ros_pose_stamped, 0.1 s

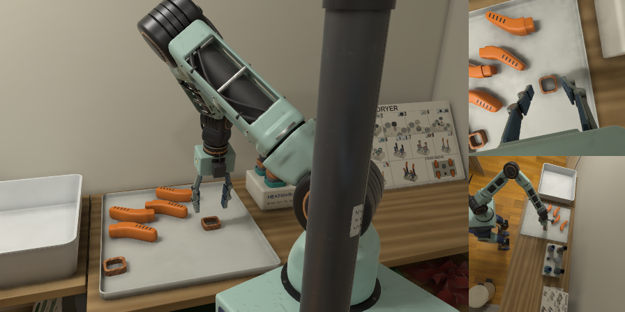R 566 -105 79, 25 -7 -97, -24 -97 0, 69. Base. Camera -317 415 608, 77 -52 -35, -56 -83 1
pose: {position: {x: 0.5663, y: -0.1053, z: 0.0788}, orientation: {x: 0.984, y: -0.122, z: 0.130, w: 0.017}}
gripper: {position: 0.0687}
base: {forward: 0.0000, left: 0.0000, turn_left: 0.000}

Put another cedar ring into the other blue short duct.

pose: {position: {x: 0.5660, y: -0.1054, z: 0.0769}, orientation: {x: 0.984, y: -0.122, z: 0.131, w: 0.016}}
base: {forward: -0.0001, left: 0.0002, turn_left: 0.000}
